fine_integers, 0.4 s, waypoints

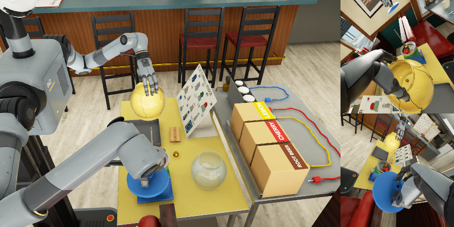R 451 -332 468, -1 0 -100, 26 97 0, 14, tips 18 25 108, 26 66 109, 6 45 64, -14 43 56. L 425 256 387, 1 -4 -100, -36 93 -4, 96, tips 17 12 122, 29 -108 123, 6 -108 123, -18 -103 121. Base. Camera 482 -806 1077, 5 78 -63, 100 -6 1
45100,-33161,46796,-4043,-31075,-13,1439,1824,2473,10782,2573,6644,10939,560,4480,6353,-1354,4257,5625,42457,25609,38698,-5807,30842,-648,9600,1708,1246,12169,2927,-10793,12258,560,-10829,12338,-1768,-10348,12076,0,0,0

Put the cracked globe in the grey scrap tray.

45010,-33119,46898,-4043,-31082,3,20,2221,4527,9964,2373,4457,9457,560,4459,6326,-1338,4223,5692,39258,32440,31318,-5537,30785,-638,8962,2052,-2641,12454,2727,-8293,12758,460,-9629,12438,-1772,-10299,12068,0,0,5
